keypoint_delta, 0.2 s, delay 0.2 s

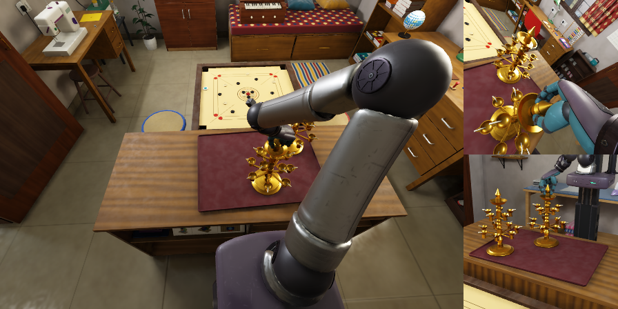R 176 624 495, -1 100 1, 90 1 43, 21, tips 14 28 124, 24 63 124, 6 65 124, -10 43 56, -22 42 51. Base. Head -6 54. Camera 1718, 0 81 58, 100 0 0

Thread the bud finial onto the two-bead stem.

R500501500516500531486500468t503520493i498491497m500491497r500500500l501500500 B500500500 E500500
